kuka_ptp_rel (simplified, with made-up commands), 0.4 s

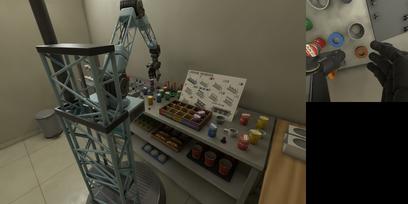R joints -12 37 -4 94 6 45 -56, 777 122 937, 6 4 -100, 49 87 6, 56, tips 0 -40 176, 30 39 178, 0 39 178, -30 38 178. Torso joints 478. Base. Camera -435 -510 1367, 78 43 -46, 47 -88 -3

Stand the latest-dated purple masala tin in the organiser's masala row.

PTP_REL {A1 -3.31, A2 7.29, A3 0.75, A4 -14.02, A5 -2.06, A6 5.49, A7 1.82}
GRIP(56.4)
